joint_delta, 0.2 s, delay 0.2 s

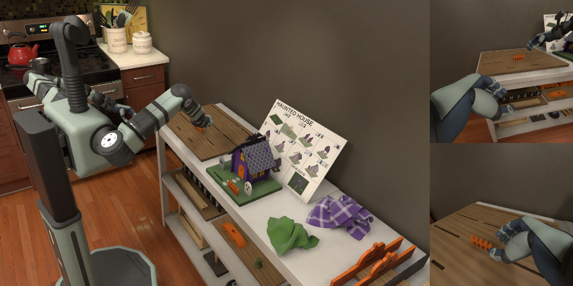R joints 118 3 20 84 -9 14 27, 648 7 92, 14 70 -70, 98 -19 0, 26, tips 13 20 104, 18 58 105, 3 58 105, -10 60 102. L joints 43 100 114 126 14 -10 -46, 403 271 81, 0 -71 -70, -100 0 0, 26, tips 13 -20 104, 18 -58 105, 4 -59 105, -10 -59 102. Torso joints 727. Base. Camera -355 -1117 943, 59 60 -54, 72 -69 3

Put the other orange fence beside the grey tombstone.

R443437528393555483541499t500500500i500500500m500500500r500500500 L500500500502500501500501t500500500m500500500r500500500 B500500500
